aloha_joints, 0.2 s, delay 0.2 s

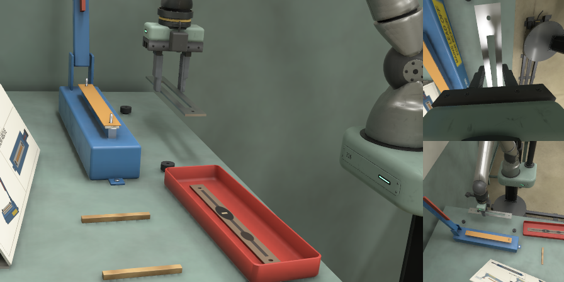R joints 28 26 22 101 -11 55 -92, 537 -94 105, 1 0 -100, -100 -1 -1, 39. Torso joints 445. Camera 916 1164 422, -34 -89 -31, -94 33 9
[0.481, 0.445, 0.378, 1.768, -0.199, 0.960, -1.603, 0.36, 0.445]

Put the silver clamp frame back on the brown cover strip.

[0.387, 0.593, 0.373, 1.419, -0.225, 1.168, -1.564, 0.27, 0.445]
